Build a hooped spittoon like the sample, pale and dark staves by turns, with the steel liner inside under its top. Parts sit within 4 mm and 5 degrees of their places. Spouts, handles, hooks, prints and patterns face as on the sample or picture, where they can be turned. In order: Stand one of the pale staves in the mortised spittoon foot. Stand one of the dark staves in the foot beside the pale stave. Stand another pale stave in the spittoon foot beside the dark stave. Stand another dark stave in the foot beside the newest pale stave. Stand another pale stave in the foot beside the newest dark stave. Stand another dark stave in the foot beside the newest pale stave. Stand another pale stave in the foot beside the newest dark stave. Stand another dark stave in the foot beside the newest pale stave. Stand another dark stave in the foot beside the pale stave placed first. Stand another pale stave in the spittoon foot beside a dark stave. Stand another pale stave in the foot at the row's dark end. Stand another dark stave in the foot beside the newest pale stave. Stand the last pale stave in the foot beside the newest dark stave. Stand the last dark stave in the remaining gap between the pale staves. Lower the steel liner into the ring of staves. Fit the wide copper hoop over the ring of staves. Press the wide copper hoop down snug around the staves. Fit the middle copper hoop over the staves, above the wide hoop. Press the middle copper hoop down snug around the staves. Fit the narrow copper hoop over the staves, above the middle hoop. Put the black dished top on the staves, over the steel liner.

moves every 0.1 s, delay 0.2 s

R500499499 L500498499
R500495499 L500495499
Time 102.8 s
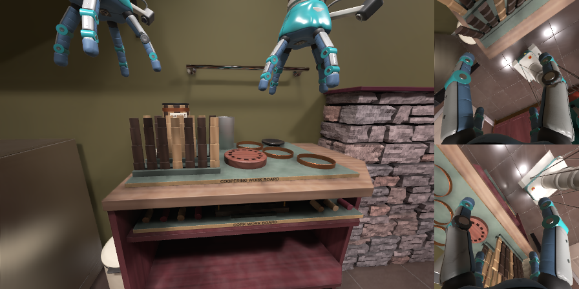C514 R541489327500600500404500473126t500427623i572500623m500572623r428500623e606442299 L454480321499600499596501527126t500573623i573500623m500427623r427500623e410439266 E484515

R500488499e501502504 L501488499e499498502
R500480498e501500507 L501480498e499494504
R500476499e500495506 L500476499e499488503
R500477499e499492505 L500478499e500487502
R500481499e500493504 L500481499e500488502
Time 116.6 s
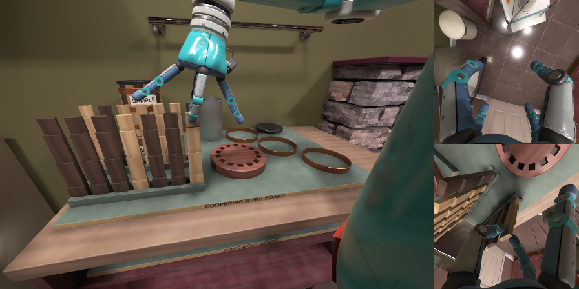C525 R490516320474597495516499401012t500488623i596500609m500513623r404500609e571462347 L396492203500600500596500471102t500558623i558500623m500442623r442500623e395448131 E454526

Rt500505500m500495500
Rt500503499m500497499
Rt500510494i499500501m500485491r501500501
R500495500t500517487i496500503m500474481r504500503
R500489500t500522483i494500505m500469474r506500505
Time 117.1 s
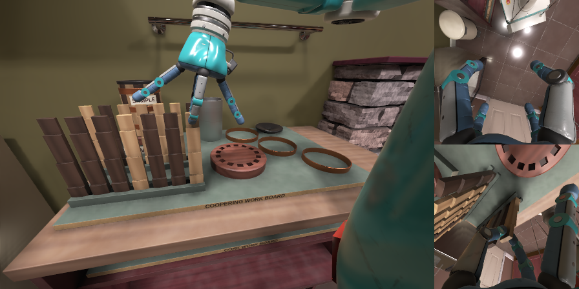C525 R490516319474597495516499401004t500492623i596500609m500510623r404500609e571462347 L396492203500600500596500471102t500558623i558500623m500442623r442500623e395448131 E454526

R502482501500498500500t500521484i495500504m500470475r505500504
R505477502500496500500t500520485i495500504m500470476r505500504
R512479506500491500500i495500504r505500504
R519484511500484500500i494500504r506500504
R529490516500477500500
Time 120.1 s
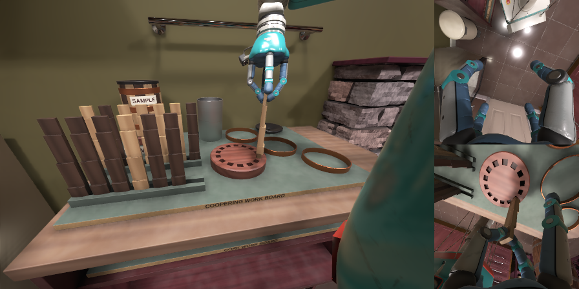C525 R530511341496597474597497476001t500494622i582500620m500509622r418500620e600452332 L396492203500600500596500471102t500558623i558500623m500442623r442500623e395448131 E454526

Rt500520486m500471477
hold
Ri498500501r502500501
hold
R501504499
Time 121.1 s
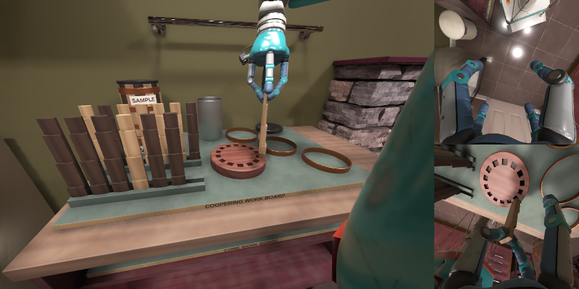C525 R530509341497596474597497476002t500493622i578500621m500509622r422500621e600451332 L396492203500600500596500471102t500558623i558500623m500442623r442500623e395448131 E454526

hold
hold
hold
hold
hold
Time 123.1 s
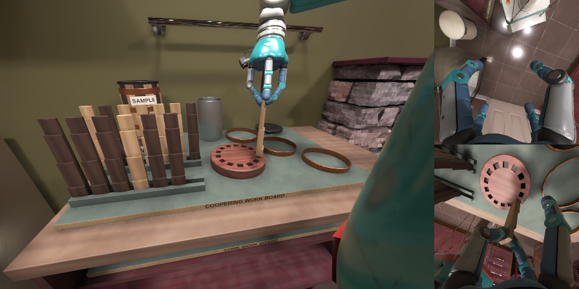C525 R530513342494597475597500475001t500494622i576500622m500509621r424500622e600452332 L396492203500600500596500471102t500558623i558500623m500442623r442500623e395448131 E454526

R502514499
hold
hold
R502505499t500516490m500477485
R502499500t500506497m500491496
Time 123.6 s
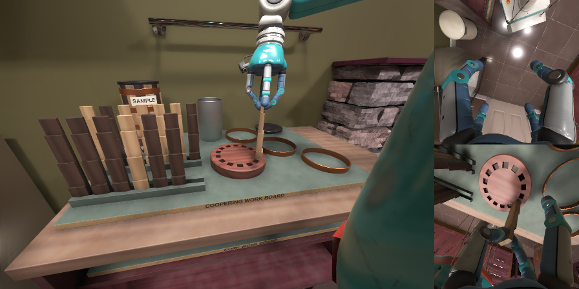C525 R530515342494597475597500475001t500494622i576500622m500509621r424500622e600452332 L396492203500600500596500471102t500558623i558500623m500442623r442500623e395448132 E454526

R501499500t500499500m500501500
R501499500t500498499m500502499
R501494499t500497499m500502499
R500487499t500497500m500503500
R498478500500502500500t500494500i510500495m500506501r491500495
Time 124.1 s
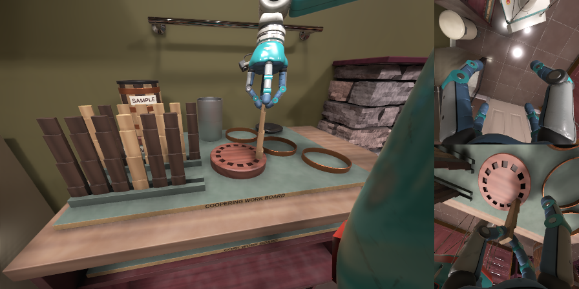C525 R530514341495597475597499476007t500490622i576500622m500511621r424500622e600452332 L396492203500600500596500471102t500558623i558500623m500442623r442500623e395448131 E454526

R495474500500504500500t500494501i514500492r486500492
R488478501500509500500t500495501i512500493m500503501
R479485501500516500500i511500493m500501501r487500492
R468492502500524500500i508500494m500501501r491500494e483505513
R459499502500531500500i506500495r494500495e476508517
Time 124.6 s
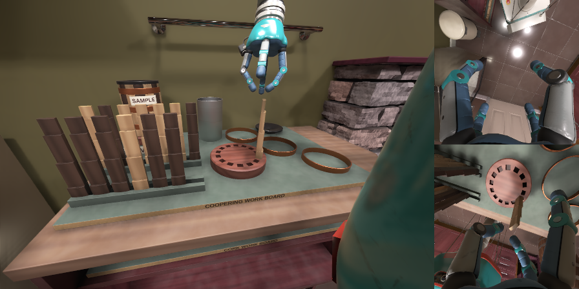C525 R525504342491597476593499462019t500484623i589500614m500517622r410500614e598452333 L396492203500600500596500471102t500558623i558500623m500442623r442500623e395448131 E454526

R452504501500536500500i504500497
R449507501500539500500r499500499
R451507502500538500500r498500498
R456507501500534500500r498500498
R466506500501527500500r497500497
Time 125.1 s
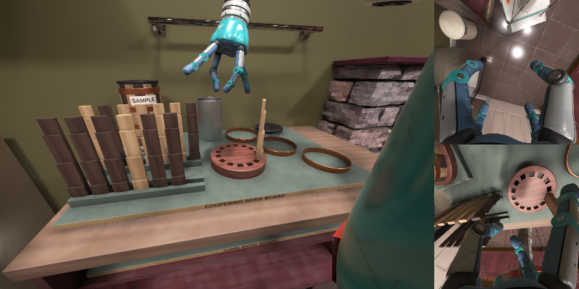C525 R499506344478597486551499414020t500483623i596500608m500517623r407500611e582458343 L396492203500600500596500471102t500558623i558500623m500442623r442500623e395448131 E454526

R475505500501520500500r498500498
R483504500500514500500r498500498
R489502500500509501500
R495500500500505501500r498500498
Rr498500498
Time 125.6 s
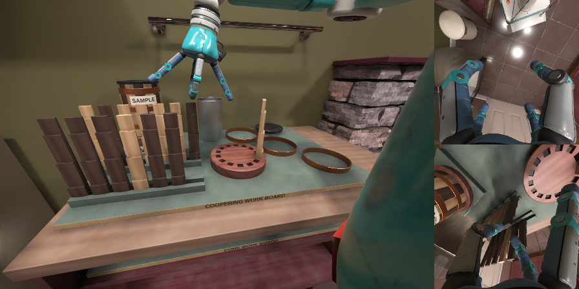C525 R486509345475597495518500402020t500483623i596500609m500517623r408500612e571461347 L396492203500600500596500471102t500558623i558500623m500442623r442500623e395448131 E454526

Rr498500498
hold
R501500500
R501503499r496500497
R501506499
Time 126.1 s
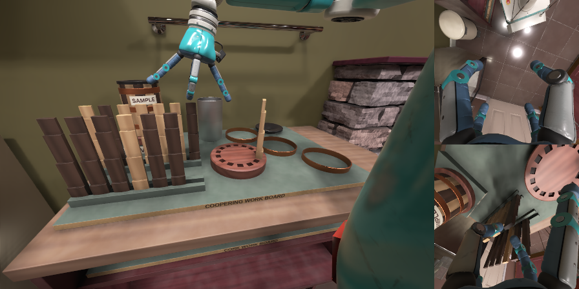C525 R486509345474596495517500401020t500483623i596500609m500517623r410500614e571461347 L396492203500600500596500471102t500558623i558500623m500442623r442500623e395448131 E454526

R501510499499501499500
R501513499t500504500m500496500r496500496
R501512499499501500500t500505500
R500509499t500505500m500495500
R500504499t500505500m500495500r497500497
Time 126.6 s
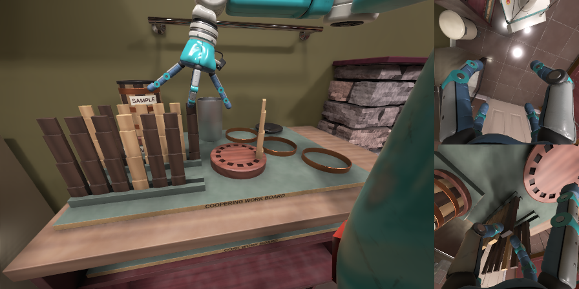C525 R486515344475597494515498401015t500486623i596500609m500515623r407500611e571463347 L396492203500600500596500471102t500558623i558500623m500442623r442500623e395448131 E454526

Rt500505500m500495500
Rt500505500m500495500
Rt500505500m500495500
Rt500505497m500492496r497500497
R501498500t500513491i497500502m500480486r499500499
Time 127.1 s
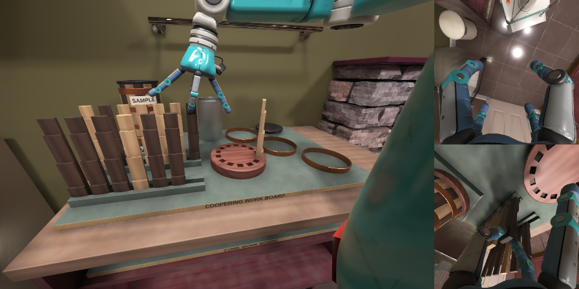C525 R486516344475597494515498401005t500492624i596500609m500511624r407500612e571464347 L396492203500600500596500471102t500558623i558500623m500442623r442500623e395448131 E454526

R501492500t500520484i495500504m500470475r501500501
R501485500500499500500t500521483i495500504m500470474r504500503
R504478500500496500500t500521484i495500504m500470475r504500503
R510476501500490500500t500521485i495500504m500470476r504500503
R520480503500480500500i494500504r504500503
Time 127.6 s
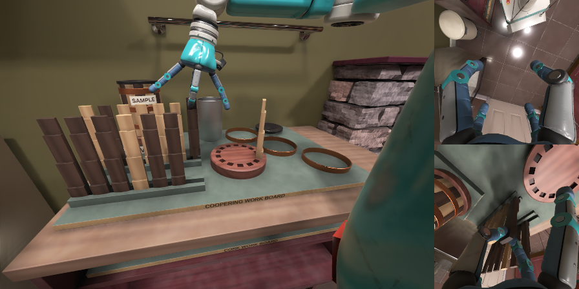C525 R486511344475597494518498402001t500493622i591500613m500508622r411500615e571462347 L396492203500600500596500471102t500558623i558500623m500442623r442500623e395448131 E454526

R530487504499470500500i494500504
R537493506499462500500i494500504
R541496507500457500500i494500503
R542498508500456500500i494500503
R542499508500455500500
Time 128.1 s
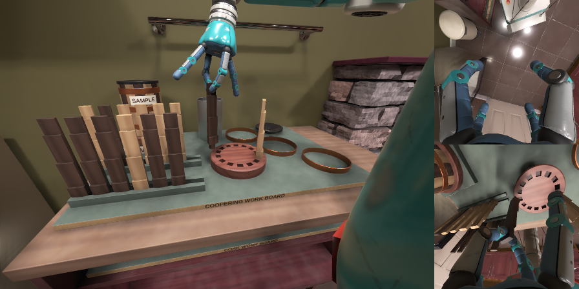C525 R503505346483597481568497427001t500493622i582500619m500508622r415500618e582459343 L396492203500600500596500471102t500558623i558500623m500442623r442500623e395448131 E454526

R541501508500455500500i495500502
R541502508500456500500e514493492
R536503504500462500500
R529503499500470500500
R520504496500479500500
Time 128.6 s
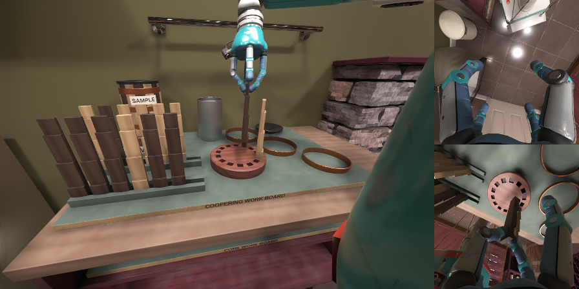C525 R525506350502597474600497497001t500493622i576500621m500508622r415500618e591456339 L396492203500600500596500471102t500558623i558500623m500442623r442500623e395448131 E454526

R512503496500487500500
R506501497500494500500
hold
hold
R500499499500500500500
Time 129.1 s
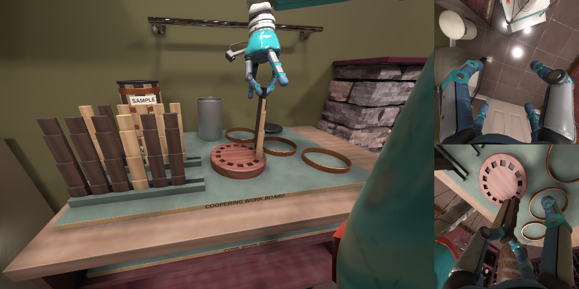C525 R531508349508596475598497519001t500493622i576500621m500508622r415500618e594455337 L396492203500600500596500471102t500558623i558500623m500442623r442500623e395448131 E454526

hold
hold
hold
R499501497501501500500
R499503495501502500500
R500504496
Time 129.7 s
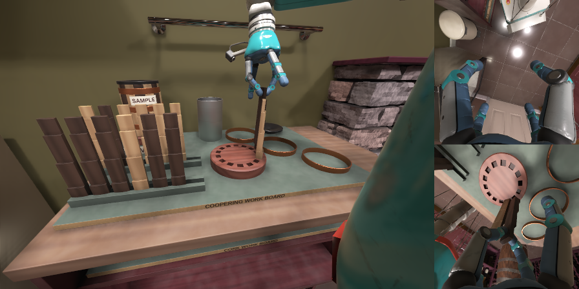C525 R531508348508597475598497519001t500493622i576500621m500508622r415500618e594455337 L396492203500600500596500471102t500558623i558500623m500442623r442500623e395448131 E454526

R500503498500501500500
R500503499
R500504499
R500506500
R501507500
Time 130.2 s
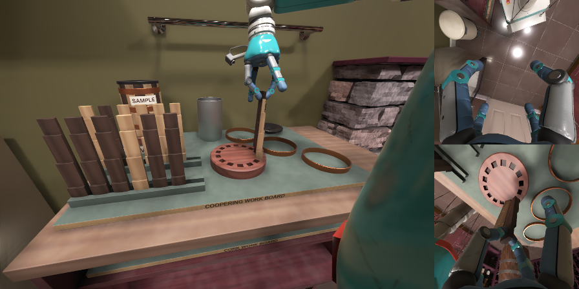C525 R531511347508597476598496517001t500493622i576500621m500508622r415500618e594456337 L396492203500600500596500471102t500558623i558500623m500442623r442500623e395448131 E454526

R501507500
hold
hold
hold
R502508500
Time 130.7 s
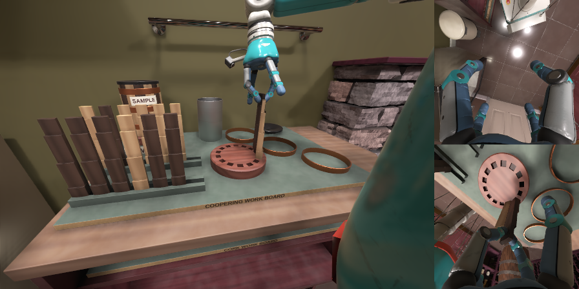C525 R530512347508597476598497517001t500493622i576500621m500508622r415500618e594456337 L396492203500600500596500471102t500558623i558500623m500442623r442500623e395448131 E454526

R502511499
R502515499
R502518499
R503519500
R503518500
R502515499
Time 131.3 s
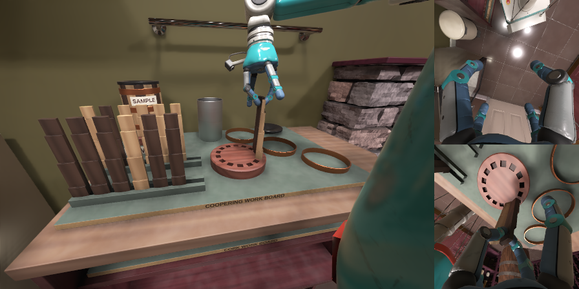C525 R530515347507597476598497517001t500493622i576500621m500508622r415500618e594457338 L396492203500600500596500471102t500558623i558500623m500442623r442500623e395448132 E454526

hold
hold
hold
R502506500t500516490m500476484
R502499501t500505497m500491496
R502499501t500499500m500501500
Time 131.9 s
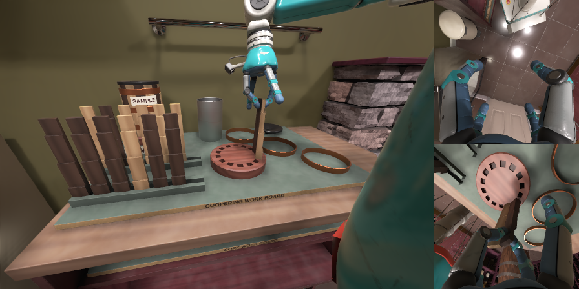C525 R530516347507597476598497517001t500494621i576500621m500509621r415500618e594457338 L396492203500600500596500471102t500558623i558500623m500442623r442500623e395448132 E454526

R501499500t500498499m500502499
R501494499t500498499m500503499
R500487500t500497500m500503500
R498477500500502500500t500493501i509500495m500505501r494500496
R495473499500505501500i512500494r492500494
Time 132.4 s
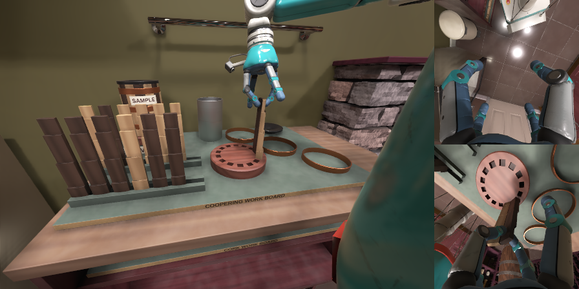C525 R530514347508597476598496517008t500490622i576500621m500511622r415500618e594456337 L396492203500600500596500471102t500558623i558500623m500442623r442500623e395448131 E454526

R488476499500511501500i515500491m500504501r494500496
R480483498500518500500
R469492497500526500500i508500494r496500497
R460499496500533500500t500499500i506500495r495500495
R455502495500538501500e479506511
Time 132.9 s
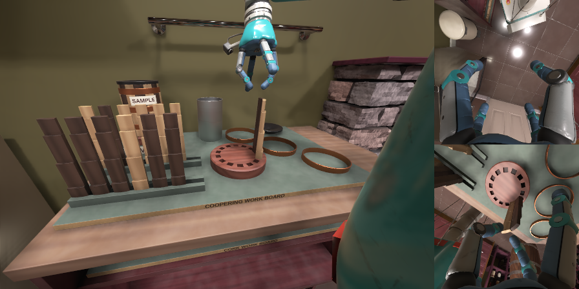C525 R523503346502597475600497496019t500484623i590500613m500517623r409500613e590456339 L396492203500600500596500471102t500558623i558500623m500442623r442500623e395448131 E454526

R453504494500541501500i503500498r497500497
R452505494500543501500r498500498
R451506494500542501500r498500498
R453505494501540500500
R457505494501537500500r498500498
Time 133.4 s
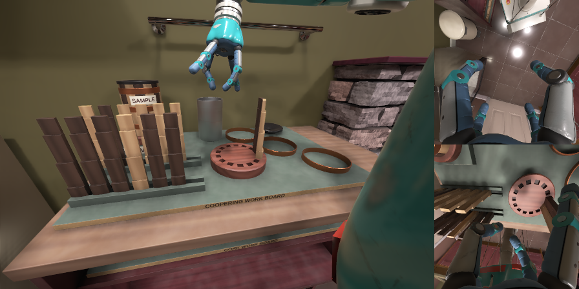C525 R498505345483597481572499430020t500483623i597500608m500517623r408500612e576460346 L396492203500600500596500471102t500558623i558500623m500442623r442500623e395448131 E454526

R466505495500531501500r498500498
R475505496500524501500r498500498
R483503498500516500500
R489502498500510500500r496500497
R495501499
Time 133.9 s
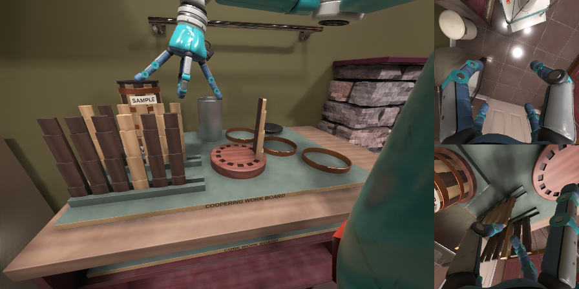C525 R478508343475597494523500403020t500483623i596500609m500517623r410500614e562463349 L396492203500600500596500471102t500558623i558500623m500442623r442500623e395448131 E454526

hold
Rr497500497
Rr497500497
Rr497500497
R501502499500501500500
R501506500
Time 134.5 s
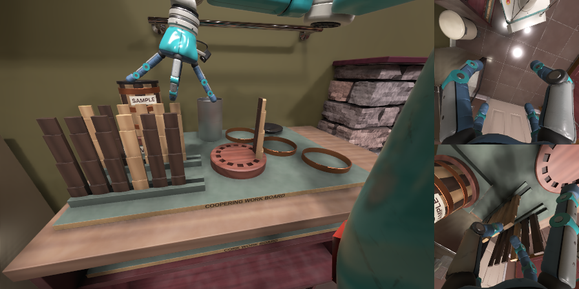C525 R476509343474597495517500402020t500483623i596500609m500517623r407500611e561463349 L396492203500600500596500471102t500558623i558500623m500442623r442500623e395448131 E454526

R501511500499500500500
R500513500t500503500m500496500r497500497
R500511500499500500500t500504500
R501508500m500495500
R501504499t500504500m500495500
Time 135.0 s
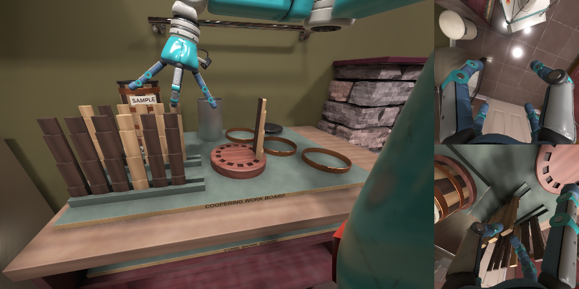C525 R476514343475597494517499401018t500484623i596500609m500516623r407500611e561466349 L396492203500600500596500471102t500558623i558500623m500442623r442500623e395448131 E454526

Rt500504500m500495500
Rt500504500m500495500
Rt500504500m500495500
Rt500501500m500498499
R501498500t500508495i499500501m500487492r498500498
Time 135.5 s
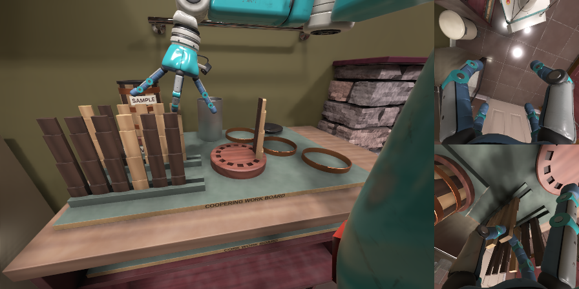C525 R476516343475597494517498401006t500490623i596500609m500510624r407500611e561466349 L396492203500600500596500471102t500558623i558500623m500442623r442500623e395448131 E454526

R501492500t500516489i496500503m500476482r501500500
R501484500500499500500t500521484i494500505m500470474r503500502
R504477501500495500500i495500504m500471476r504500503
R510476502500490500500t500520486i495500504r503500502
R520481505500479500500i495500504r502500501
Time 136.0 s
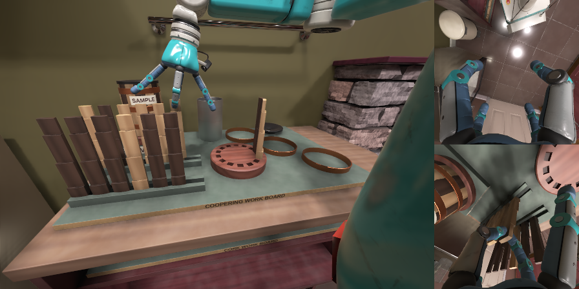C525 R477512343475597493518498402002t500492622i592500612m500507622r412500615e562464349 L396492203500600500596500471102t500558623i558500623m500442623r442500623e395448131 E454526

R528488508500468500500i494500504
R534493509500461500500e521496496
R538497510500456500500e519497496
R539499510500454500500i496500502r497500498e517498496
R539500510500454500500i495500503
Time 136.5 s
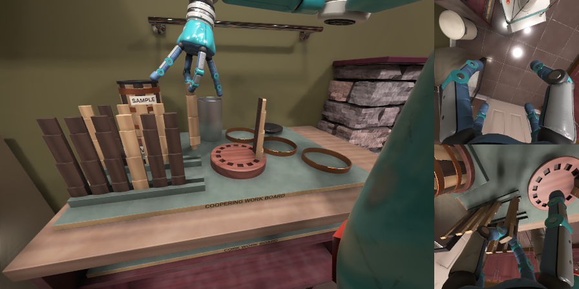C525 R490505346482597482565498424002t500492622i584500618m500507622r418500620e572461347 L396492203500600500596500471102t500558623i558500623m500442623r442500623e395448131 E454526

R538500510500454500500
R539500510500454500500i496500502
R538500509501454500500
R538501508501455500500
R534502506500460500500i498500501
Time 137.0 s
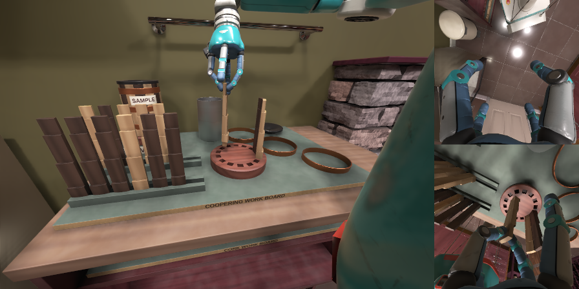C525 R512506351502597474600497499002t500492622i579500621m500507622r418500620e580461345 L396492203500600500596500471102t500558623i558500623m500442623r442500623e395448131 E454526

R529504504500467500500
R522504502500476500500
R514502500500486500500
R506500499500493499500
hold
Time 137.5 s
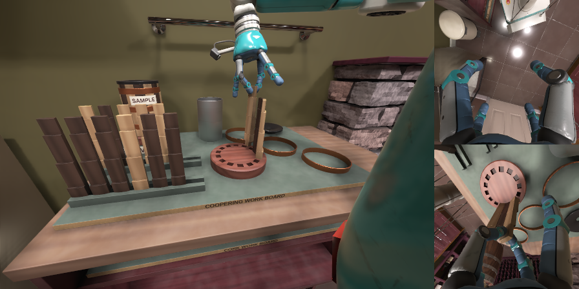C525 R527508354517597481583497556002t500492622i576500622m500507622r418500619e587460342 L396492203500600500596500471102t500558623i558500623m500442623r442500623e395448131 E454526

hold
hold
hold
hold
hold
R502501498
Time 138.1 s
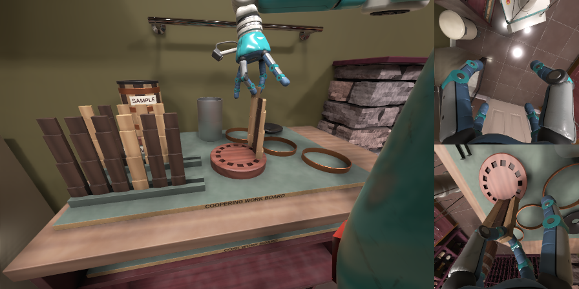C525 R528508354518597481580496559002t500492622i576500622m500507622r418500619e586460342 L396492203500600500596500471102t500558623i558500623m500442623r442500623e395448131 E454526

R503503497
R502503497
R500503498
R500504499
R501504500
R501505500500500501500
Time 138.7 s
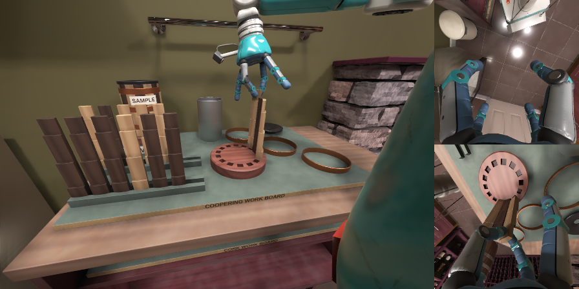C525 R528510353518597481580496559002t500492622i576500622m500507622r418500619e587460341 L396492203500600500596500471102t500558623i558500623m500442623r442500623e395448131 E454526

R501508499
hold
R501505500
hold
R501505500
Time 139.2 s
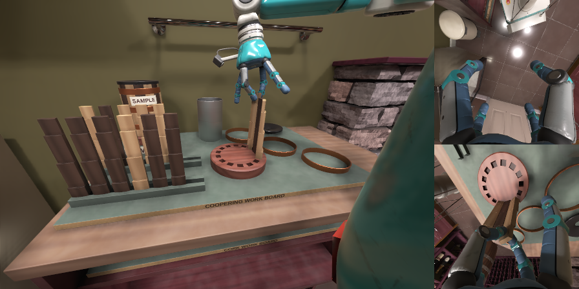C525 R528512353517597482580497559001t500492621i576500622m500507622r417500619e588460341 L396492203500600500596500471102t500558623i558500623m500442623r442500623e395448131 E454526

hold
R501508500
R501512500
R502515499
R502518499
R502520499
R502519500
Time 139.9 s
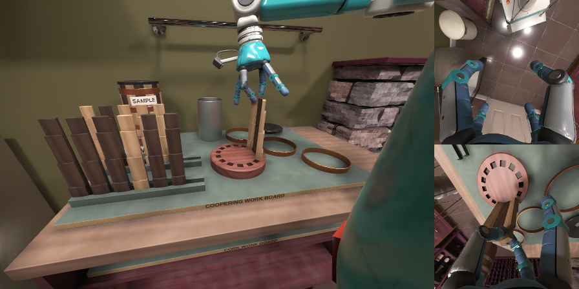C525 R528513353517597482580497559001t500493621i576500622m500507621r417500619e588461342 L396492203500600500596500471102t500558623i558500623m500442623r442500623e395448132 E454526

R503515500
hold
hold
R502506501t500515491m500477485r499500499
R502499501t500505497m500492496
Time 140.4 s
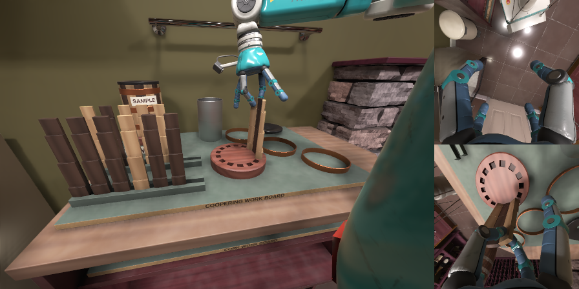C525 R528515353517597482580497559001t500492621i576500622m500507620r417500619e588462342 L396492203500600500596500471102t500558623i558500623m500442623r442500623e395448132 E454526

R502499501t500500499m500501500r499500500
R501499500t500499499m500502500
R501494499t500498499m500503499
R500487499t500497500m500503500
R499479499501499501500r500500501
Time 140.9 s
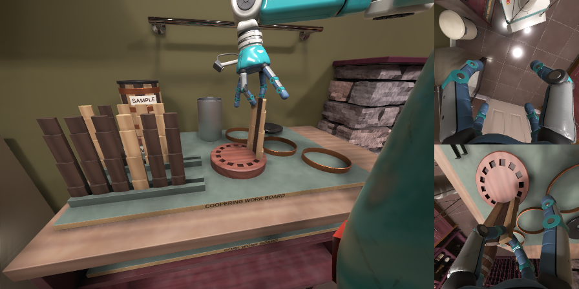C525 R529514353518597481580497559007t500489621i576500622m500510621r418500619e588461341 L396492203500600500596500471102t500558623i558500623m500442623r442500623e395448131 E454526

R496474496502497502500i505500498m500503501r497500498
R490476491504493503500t500497501i511500493m500504501r492500494
R483483485505488505500t500497501i511500493m500504501r495500496e493494502
R472491478506481507500t500497501i510500494m500504501r490500492e488497505
R464497471507475509500t500498501i510500493m500503501r491500493
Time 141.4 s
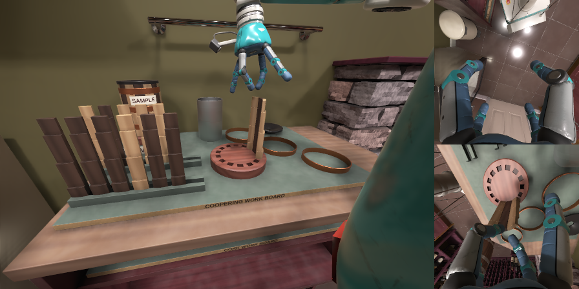C525 R524504349514598488574497567015t500485622i584500617m500514622r414500617e586458341 L396492203500600500596500471102t500558623i558500623m500442623r442500623e395448131 E454526

R458502465507471511500i508500494r493500494
R454504462506468514500
R453505461504467515500t500499500i503500497r497500497
R454506463502468514500r496500497
R460505468501472512500r496500497
